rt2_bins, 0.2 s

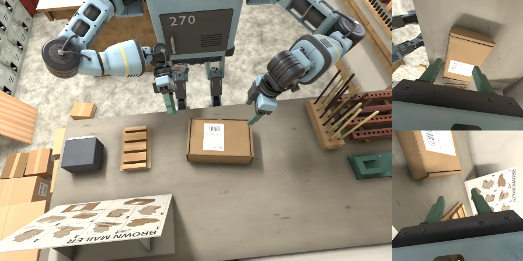R 381 -120 141, 85 14 -51, 52 -7 85, 60. L 443 151 193, -2 -26 -97, 99 -11 1, 70. Base. Camera 838 -39 840, -47 0 -89, 8 100 -4

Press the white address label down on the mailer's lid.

0 128 128 128 128 128 128 116 128 131 130 128 128 128 92 128 128 128
